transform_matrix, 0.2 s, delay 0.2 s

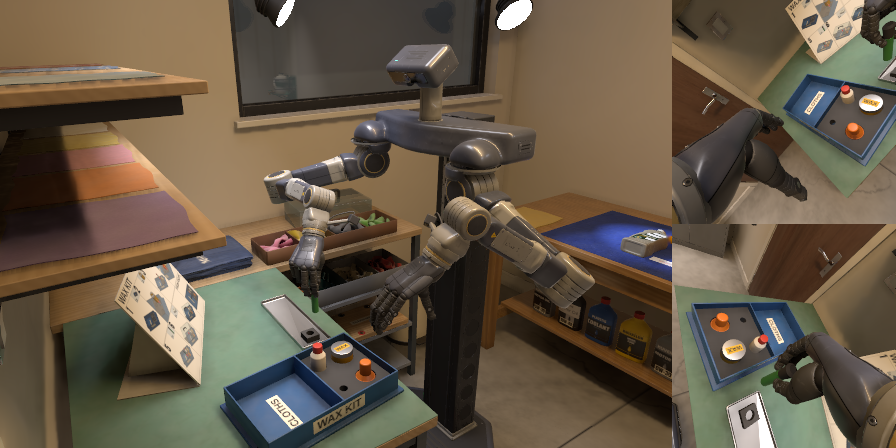R 444 39 990, 0 0 -100, 75 66 0, 11, tips 15 33 124, 24 58 125, 7 59 125, -10 42 56, -22 41 51. L 417 361 1062, 0 0 -100, -94 33 0, 96, tips 15 12 123, 21 -106 124, 4 -106 125, -13 -107 122, -28 -104 102. Base. Camera 955 988 1576, -49 -80 -35, -85 53 -3
right matrix: -0.658 0.753 -0.002 0.444 0.753 0.658 -0.002 0.039 -0.001 -0.003 -1.000 0.990; gripper: 0.011; thumb: 0.015 0.033 0.124; index: 0.024 0.058 0.125; middle: 0.007 0.059 0.125; ring: -0.010 0.042 0.056; little: -0.022 0.041 0.051
left matrix: -0.334 -0.943 0.001 0.417 -0.943 0.334 0.002 0.361 -0.002 0.000 -1.000 1.062; gripper: 0.096; thumb: 0.015 0.012 0.123; index: 0.021 -0.106 0.124; middle: 0.004 -0.106 0.125; ring: -0.013 -0.107 0.122; little: -0.028 -0.104 0.102
base: 0.000 0.000 0.000

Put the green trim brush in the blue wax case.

right matrix: -0.706 0.708 -0.004 0.459 0.708 0.706 0.001 0.110 0.003 -0.002 -1.000 0.989; gripper: 0.000; thumb: 0.016 0.045 0.121; index: 0.022 0.051 0.123; middle: 0.006 0.053 0.122; ring: -0.010 0.043 0.056
left matrix: -0.334 -0.942 0.001 0.417 -0.942 0.334 0.001 0.361 -0.001 -0.001 -1.000 1.062
